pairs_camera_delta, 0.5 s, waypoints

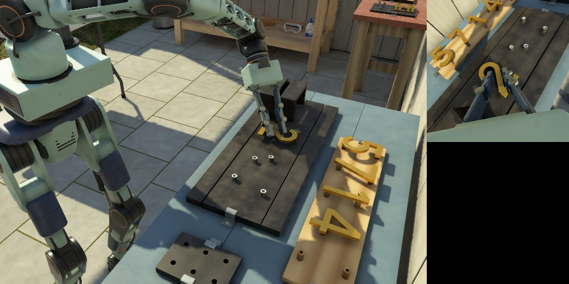R 171 -40 1045, 24 97 -9, -94 21 -27, 25. Base. Camera 633, 0 -80 -60

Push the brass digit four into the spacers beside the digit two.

position x=+0 y=-16 z=-12 rotation rx=-0.2 ry=+0.0 rz=-0.4 | base forward=+0 left=-1 turn_left=+0.0
